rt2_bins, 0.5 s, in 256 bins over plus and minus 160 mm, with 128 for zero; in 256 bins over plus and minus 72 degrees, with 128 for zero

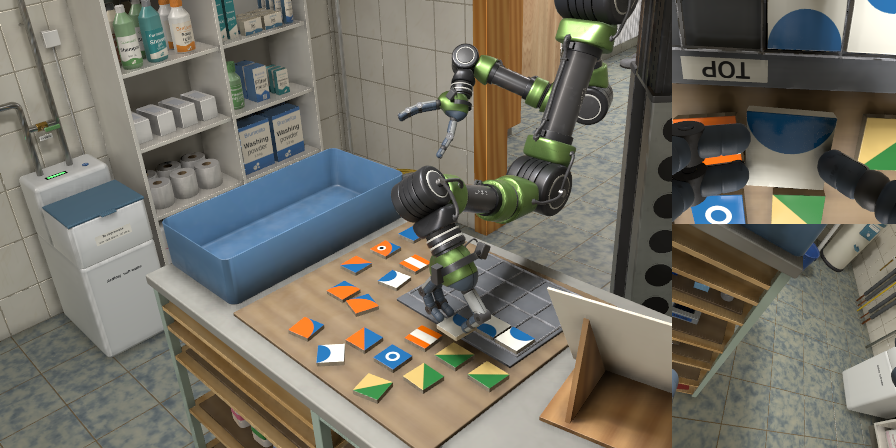R 446 -162 77, 73 46 -50, 68 -45 58, 126, tips 0 -75 146, 12 74 147, -12 74 147. L 341 657 60, -1 2 -100, -70 71 2, 36, tips 0 27 129, 12 -26 131, -12 -26 131. Base. Camera 306 1659 815, 19 -86 -48, -98 -16 -10

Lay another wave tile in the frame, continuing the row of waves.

0 128 128 128 128 128 128 0 128 128 128 128 128 128 128 128 128 115 77 110 128 127 132 213 128 128 128 128 128 128 128 128 128 128 128 128
